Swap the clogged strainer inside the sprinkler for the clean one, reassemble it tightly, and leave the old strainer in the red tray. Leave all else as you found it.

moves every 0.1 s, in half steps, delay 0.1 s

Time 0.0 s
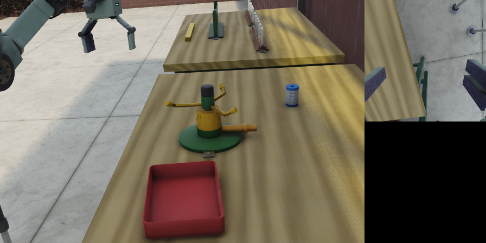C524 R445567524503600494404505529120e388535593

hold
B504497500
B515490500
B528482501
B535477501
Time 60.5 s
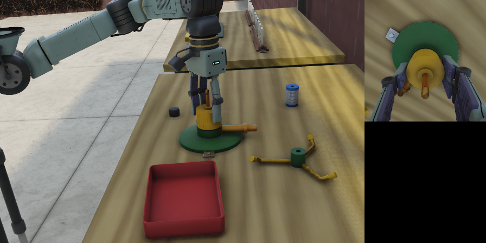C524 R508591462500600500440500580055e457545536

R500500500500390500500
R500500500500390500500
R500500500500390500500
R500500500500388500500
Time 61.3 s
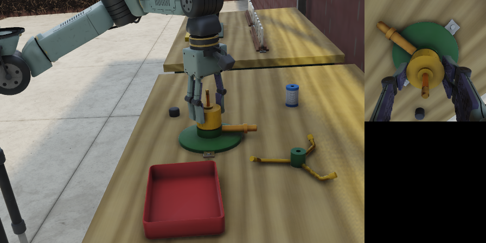C524 R508591463500600500425500434055e455539535

R500500500500390500500e498496500
R500500500500390500500e502506502
R500500500500392500500
R500500500500392500500e500502502
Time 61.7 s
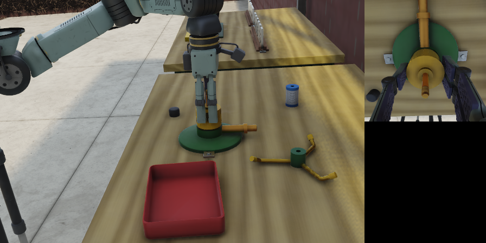C524 R508591463500600500498500400055e456539535

R500500500500390500500e502506502
R500500500500390500500
R500500500500388500500e500500500
R500500500500390500500e502504502
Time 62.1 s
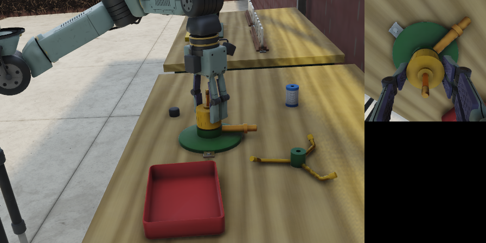C524 R508591463500600500572500430055e455539535

R500500500500390500500
R500500500500390500500
R500500500500414500500
R500500500500458500500
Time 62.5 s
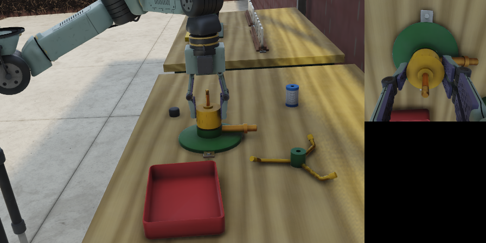C524 R508591463500600500600500505055e455537535

hold
hold
R500502500500500500511
hold
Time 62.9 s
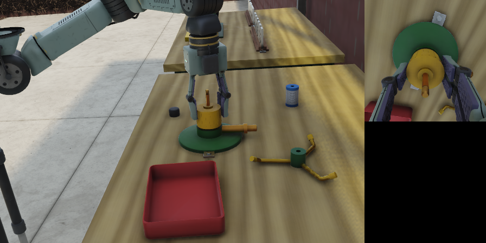C524 R508591462500600500597500524056e454536535

R500500500
hold
R500500500500508500500
R500500500500546500500
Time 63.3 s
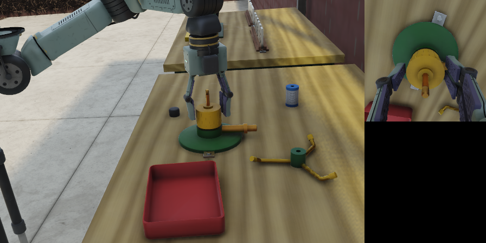C524 R508591462500600500597500524066e454536535

R500500500500586500500
R500500500500604500500
R500500500500610500500
R500500500500610500500
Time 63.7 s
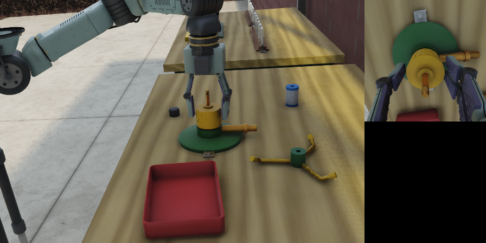C524 R508591462500600500595500470066e455539536

R502500500500610500500
R500500500500610500500
R500502500500610500500e508526500
R500500500500608498500
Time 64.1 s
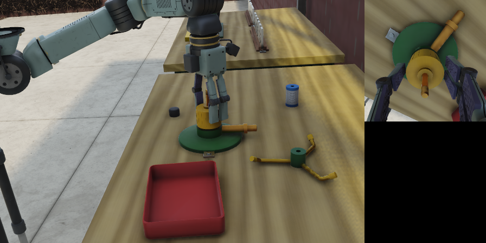C524 R508591462500600500542500409066e457543536

R500500500500610500500
R500500500500610500500
R500500498500610500500
R500500500500608500500
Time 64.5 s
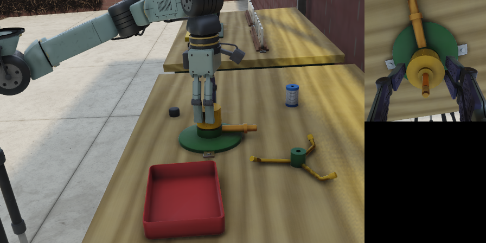C524 R508591463500600500461500408066e458548536

R500500500500610500500
R500500500500608500500
R500500500500608500500e498494500
R500500500500610500500
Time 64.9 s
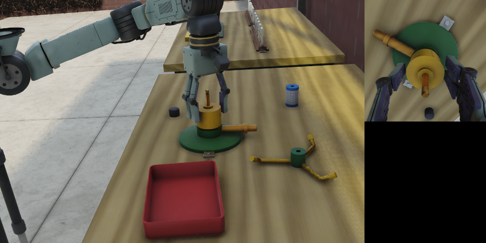C524 R508591463500600500406500465066e459550536

R500500500500608500500
R500502500500610500500
R500502500500610500500e500500500
R500500500500610500500e496486501
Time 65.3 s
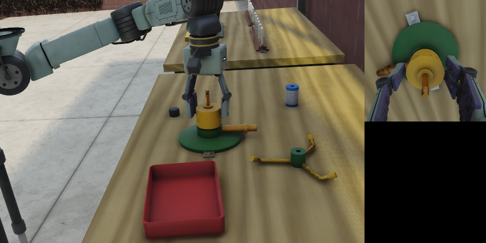C524 R508591463500600500411500545066e459551536

R500498500500610500500
R500500500500608500500
R500502500500608500500
R500500500500610500500e498494500
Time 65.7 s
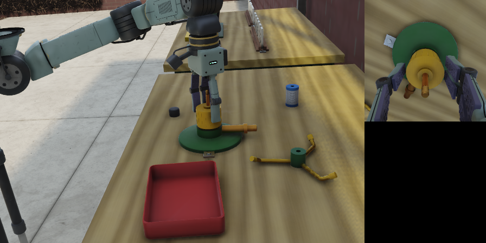C524 R508591463500600500474500596066e459550536

R500498500500610500500e496484501
R500498500500610500500
R500502500500602500500
R500502500500562500500
